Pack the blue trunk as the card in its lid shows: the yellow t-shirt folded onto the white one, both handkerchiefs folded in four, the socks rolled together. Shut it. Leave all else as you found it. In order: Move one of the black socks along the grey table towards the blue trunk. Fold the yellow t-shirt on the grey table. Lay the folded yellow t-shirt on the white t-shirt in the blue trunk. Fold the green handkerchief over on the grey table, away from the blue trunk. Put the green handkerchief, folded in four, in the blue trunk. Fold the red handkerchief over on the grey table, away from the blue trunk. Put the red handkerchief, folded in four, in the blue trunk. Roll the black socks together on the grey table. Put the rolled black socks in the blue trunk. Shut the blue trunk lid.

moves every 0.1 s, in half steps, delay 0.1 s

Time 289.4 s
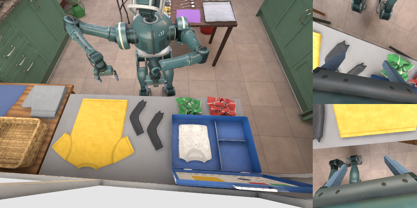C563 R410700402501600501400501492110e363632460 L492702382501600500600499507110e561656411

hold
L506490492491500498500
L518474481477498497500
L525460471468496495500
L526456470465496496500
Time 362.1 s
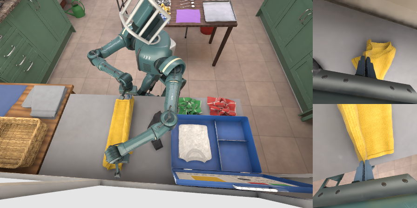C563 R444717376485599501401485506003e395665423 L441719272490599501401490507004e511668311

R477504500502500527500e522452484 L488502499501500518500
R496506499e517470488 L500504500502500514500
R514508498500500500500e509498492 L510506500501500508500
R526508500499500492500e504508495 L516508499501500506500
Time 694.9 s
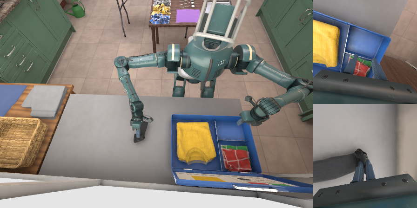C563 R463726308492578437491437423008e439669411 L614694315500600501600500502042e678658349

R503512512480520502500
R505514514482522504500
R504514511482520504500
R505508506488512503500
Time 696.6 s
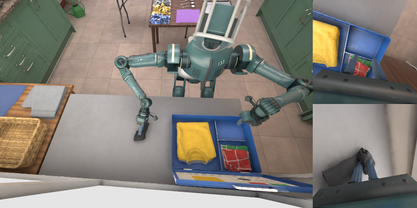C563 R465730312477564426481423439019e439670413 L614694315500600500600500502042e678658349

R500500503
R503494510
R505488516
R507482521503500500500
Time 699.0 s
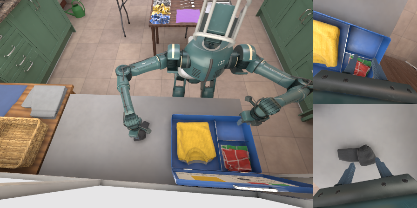C563 R465717311500600501483501401060e447661384 L614694314500600500600500502042e679658349

hold
R498508493510498500497
R497516488522494497495
R498520483530490498500
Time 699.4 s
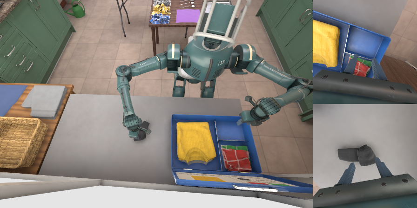C563 R464717311501600504484504401057e448661382 L614694315500600500600500502042e679658349

R498518483530490498497
R498518483528490497500
R497518485525492497500
R499520492517494498500
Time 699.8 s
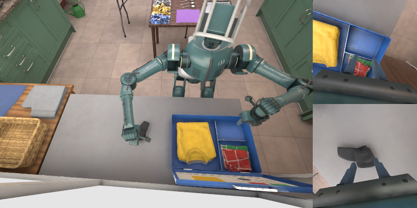C563 R464722307502596527492527404052e459663365 L614694315500600500600500503042e679658349

R500522497
R499524502
R499524502499500502497
R500524503
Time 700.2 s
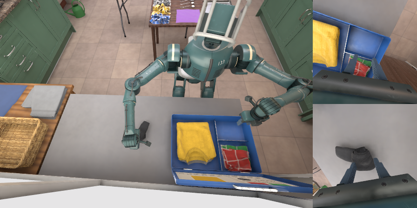C563 R464726306502595532494532406052e461665363 L614694315500600500600500502042e679658349

R500524503
R499524502
R500522500
R500514500
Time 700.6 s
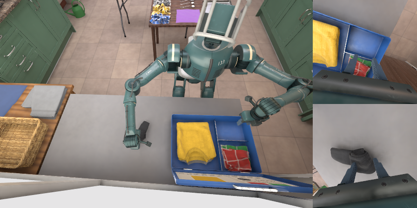C563 R464731307502595532494532405049e460667363 L614694315500600500600500502042e679658349

hold
hold
hold
R500500503500500500495
R501500506500500500490
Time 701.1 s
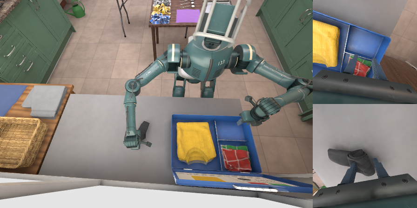C563 R464733307502595532494532405049e461668363 L614694315500600500600500502042e679658349

R501500506
R501498506500500500495
hold
R501500506500500500495
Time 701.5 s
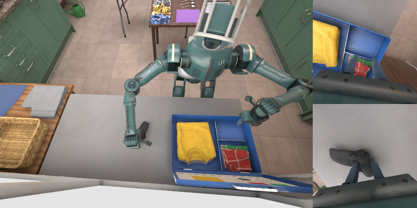C563 R464732308502595532494532405034e459668365 L614694315500600500600500502042e679658349

R501500506
R499498507500500500495
hold
R501500506500500500495
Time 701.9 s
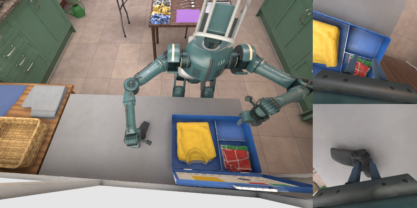C563 R464732309502595532494532405024e458668366 L614694315500600500600500502042e679658349

R501500506
R501500506500500500490e496492505 Le502500501
R501500506
R501500506500500500494
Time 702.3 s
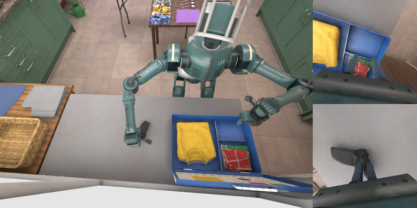C563 R464732310502595532494532405011e458667367 L614694315500600500600500502042e679658349

R499500504500500500494
R500500503500500500495
R502500501500500500495
R500500500500500500495
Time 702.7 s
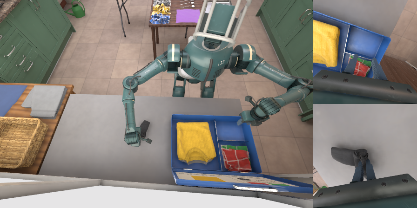C563 R464732311502595532494532405009e457666367 L614694315500600500600500503042e679658349

hold
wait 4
R500496503490502500500
R502492504482504501500
R501486506476504502500
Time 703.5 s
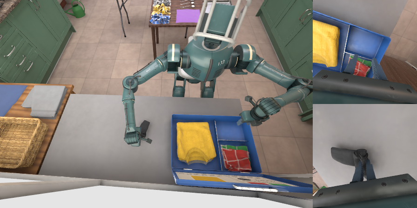C563 R464732311502596529494530405009e456666369 L614694314500600501600500502042e679658349

R500486503476502502500
R500486503476502502500
R502486504476504502500
R502488507476506502500
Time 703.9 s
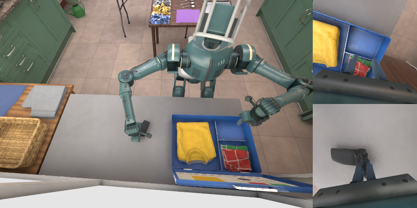C563 R464729312501599513491513401009e449665378 L614694314500600501600500502042e679658349

R502488507476506502500
R503488510478508503500
R503486510476508504500
R503488510475508503500
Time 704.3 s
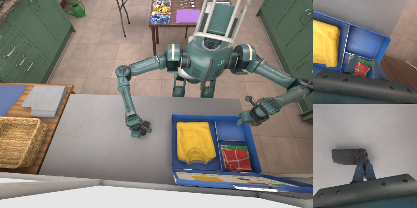C563 R465726314499600496487496401009e445665388 L614694314500600501600500502042e679658349

R503488510475508503500
R504492511476508504500
R504496511476508504500
R504500511476508504500
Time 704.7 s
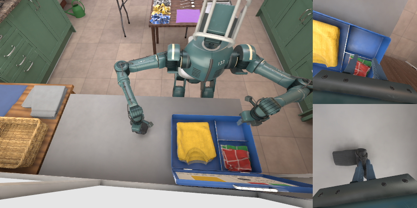C563 R465724316496598478481478404009e441666398 L614694315500600501600500502042e679658349

R503498512476508504500
R505498514477508507500
R505498514477508507500
R506502515474508508500
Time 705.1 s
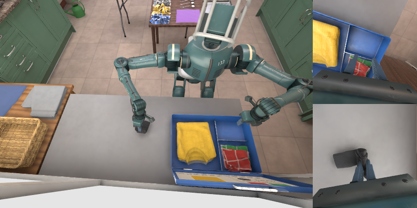C563 R466723319489591461477459412009e439667409 L614694315500600501600500502042e679658349

R508508516471508508500
R508510519470506509500
R508510519470506509500
R508512516473506509500
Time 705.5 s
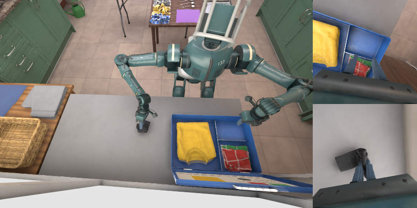C563 R468725322482582446475443421009e439669415 L614694315500600501600500502042e679658349

R508514516475506509500
R506516515475508509500
R505514514478506508500
R504508508486504505500
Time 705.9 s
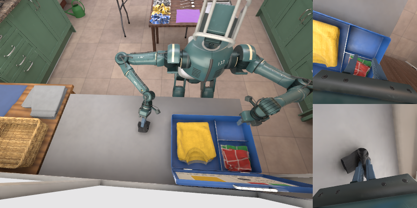C563 R469728326475570433475428435008e439669420 L614694315500600501600500502042e679658349

hold
hold
hold
hold
hold
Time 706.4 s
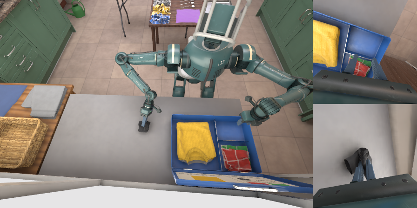C563 R470729327472565430476424439008e439670420 L614694315500600500600500502042e679658349

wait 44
R502504504497500500500
R502506507496500502506
hold
R500502503499500502510
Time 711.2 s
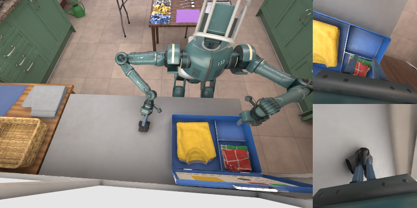C563 R470729327472564429476423440009e439670421 L614694315500600500600500502042e679658349

hold
R502500501500500500490
hold
hold
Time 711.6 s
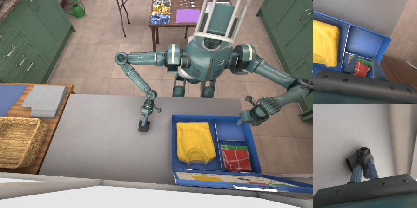C563 R470730328472564429477423440014e439670421 L614694315500600500600500502042e679658349

hold
R500500500500500500505
hold
hold
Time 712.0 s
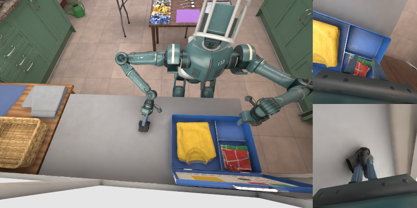C563 R470729328472564429477423440016e439670421 L614694315500600500600500502042e679658349

hold
R500500500500500500506
hold
R500498503
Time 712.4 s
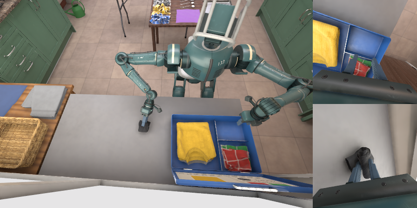C563 R470729328472564429477423440022e439670421 L614694315500600500600500502042e679658349

R504492511501500498500
R506486518504500498500
R507484521
R508484519504500498500
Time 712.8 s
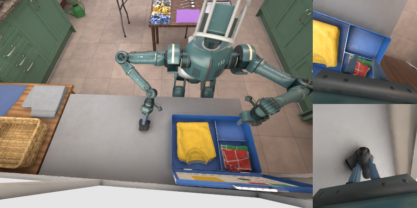C563 R471727331472566430476424439022e439669424 L614694315500600500600500502042e679658349

R508482519504500498500
R506480518507500498516
R501476508516502495500
R498468499526502490532
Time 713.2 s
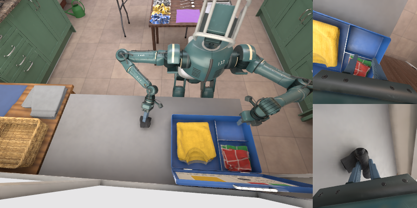C563 R473724334473569433475427436027e440669427 L614694315500600500600500502042e679658349

R499462492531500486500
R499464492534500486518
R499478492534498486500
R497494490533498487505
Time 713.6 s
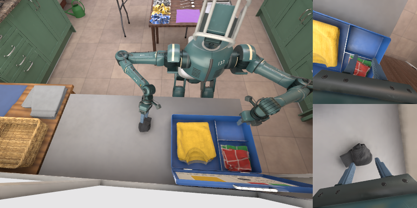C563 R472716333481586453469449420059e439668420 L614694315500600500600500502042e679658349

R496502489531498489500
R496502489531498489504
R496502489531498489500
R496502492530498488504e504486452 Le500502500
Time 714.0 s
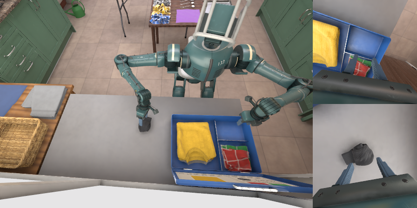C563 R471716331488595471467468411068e439667413 L614694314500600500600500502042e679658349

R496502492530498488500
R495500491530496491504
R496502489531496489500
R496500489531498489504
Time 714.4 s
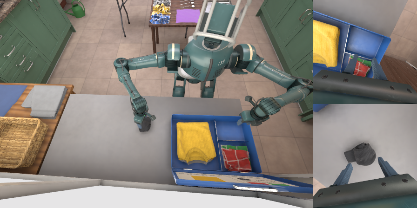C563 R470716329497600492468492406076e440665403 L614694315500600500600500502042e679658349

R495498491530498491500
R496498492527498491500
R499498494518498494500
hold
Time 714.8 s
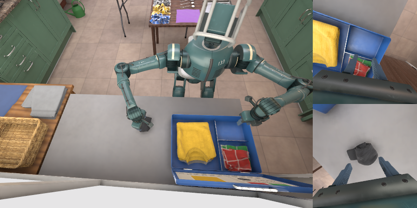C563 R470716327504599513470514406079e443664392 L614694314500600500600500502042e679658349

R500500500
hold
R498502499501500498491
R501510493510498497500e509496479
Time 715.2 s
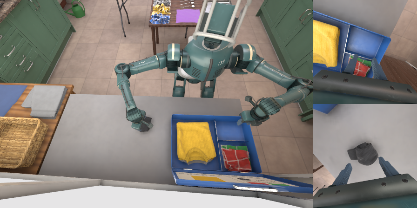C563 R470716326505599515470515406079e444664390 L614694315500600500600500502042e679658349

R504520485518496496481e519494456
R505526481522496494500
R504526482521496493500
R501528488514498495500
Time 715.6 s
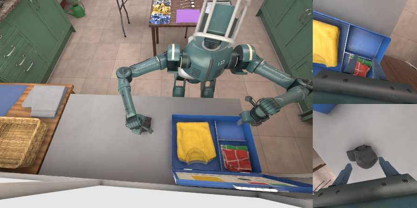C563 R470720323508596527473528408079e447663383 L614694314500600501600500503042e678659349

R501528496506498499483
R500528500
R499526502
R500526500
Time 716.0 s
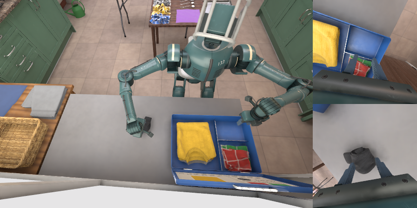C563 R471726323508595531475532409059e449666378 L614694315500600500600500502042e678658349

R502526501
R502528501
R500526500
R500516500
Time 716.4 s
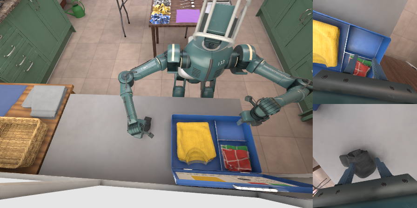C563 R471731323508595531475532409059e449667378 L614694315500600500600500502042e678658349

hold
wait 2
R500502503500500500494
R501502506500500500489
R502502507
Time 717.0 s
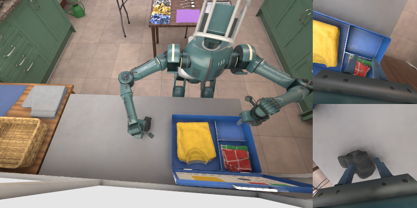C563 R471732323508595531475532409059e449668378 L614694315500600500600500502042e678658349

R502498507500500500492
R502498507
R501498506500500500495
R502498504
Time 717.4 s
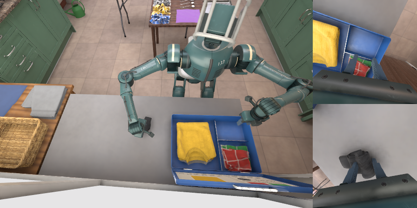C563 R471732324508595531475532409041e449668379 L614694315500600501600500503042e678658349

R502498504500500500495
R502500507
R502500507500500500495
R501500506
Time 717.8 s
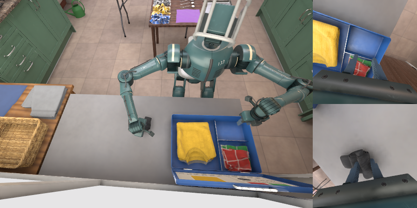C563 R472732326508595531475532409027e448668381 L614694315500600501600500503042e678658349

R501498506500500500494
R501498506
R502500507500500500490
hold
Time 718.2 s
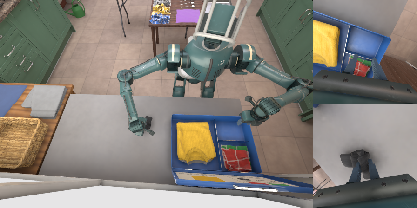C563 R472732327508595531475532409021e448668381 L614694315500600500600500503042e678658349

R502500504501500498493
R502498504501500498494
R501498506500500500495
R500500503500500500495
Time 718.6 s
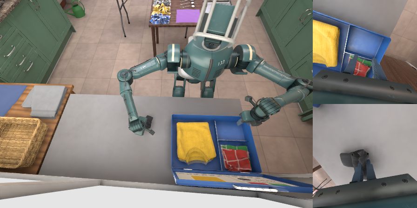C563 R472732328509595531475532409010e447668382 L614694314500600501600500503042e678658349

R502500501500500500495
hold
R500500500
hold
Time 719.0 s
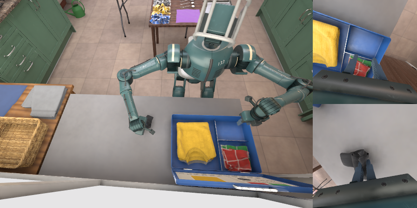C563 R472732328509595531475532409009e447668382 L614694315500600500600500503042e678658349

hold
hold
R500486500494500501500
R500470500488500503500
R500462500486500505500
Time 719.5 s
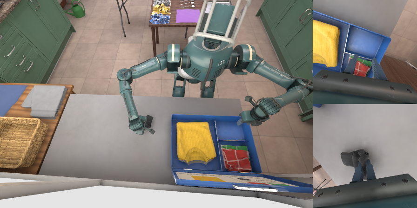C563 R472730328508596528474529408009e447668383 L614694314500600501600500503042e678658349

R502460501488498503500 L506500502
R503446500488492503500e491480521 L533498516500504500500e527496524
R506428502489484501500e495476516 L564496532500510500500e554502547
R509418505489480501500e495476516 L583496540500512500500e563504562
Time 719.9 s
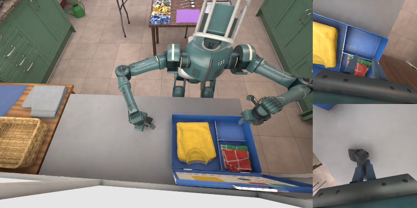C563 R472720328505598519477520405009e445665388 L618693317500600501600500500042e681658350

R509418505489478501500 L585498541500514500500
R508420503487478500500 L582496541500514500500
R509420502488478499500 L582496541500512500500
R509418502490478500500 L583496540501512498500
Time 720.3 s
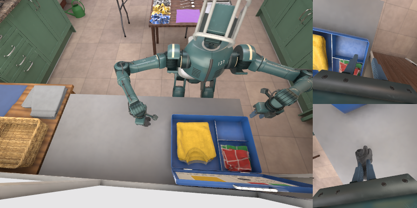C563 R474702329502599511492511401009e444660391 L636692325499600500600501491042e694660364

R509418502489478501500 L583496540501512498500
R509418502489480501500 L582496541500512500500
R513424503490478500500 L579496539500512500500
R540450498493474499500e509476485 L559498531500510500500
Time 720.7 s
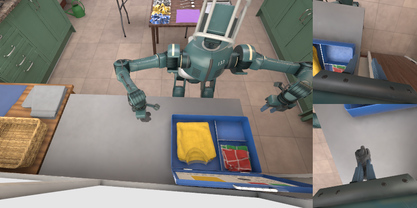C563 R476685330500600503507503400009e444657391 L653691333499600500598501482042e703663381

R566480490497470500500e515478471 L537500524501506498500
R580496489500468500500e521480460 L524500518501504498500
R583500488500468500500 L522500517500504500500
R583498488498468499500 L524500518498504499500
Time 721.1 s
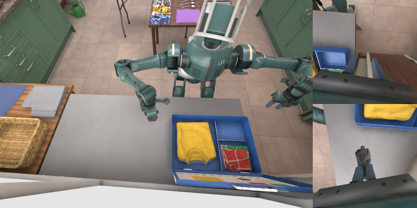C563 R489681328499600501528502404009e447652386 L661691338500600501597500477042e706664391

R584498490500468500500 L524500518498506499500
R581496490500470500500 L524500518500506500500
R581496490501470498500 L524500518
R581496490500468497500e540480455 L524500518500504500500
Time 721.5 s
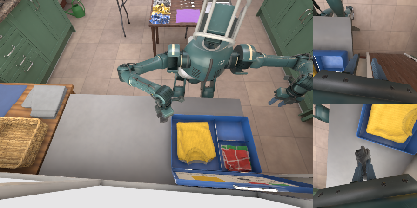C563 R506680326499600501548502412009e454649375 L666691342500600500597500474042e708665398

R583498488498468499500 L524500518500506500500
R583496488498468499500 L524500518
R581496490500468500500 L524500518500504500500
R581496490500468500500 L522500517500504500500
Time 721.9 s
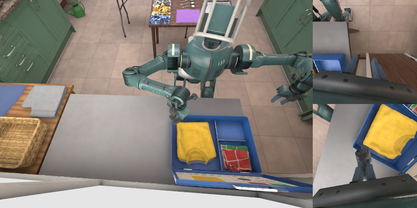C563 R526679324499600501569501427009e466645363 L672691347500600500596500470042e709666406

R581498490500468500500 L522500517500504500500
R584502490500472497500e558488461 L514500511
R589508490498474496500e558490464 L505500504500502500500
R590510492498474496500e563494465
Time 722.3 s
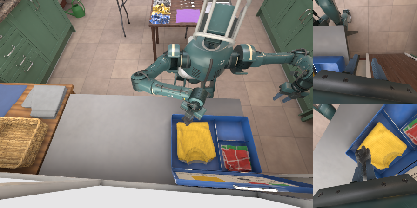C563 R541679322499600501580501441009e475644356 L675691349500600500595500469042e709667410

R591512494498474496500
R591510494498476496500
R589510493498476496500 L500500500
R590510492498476496500
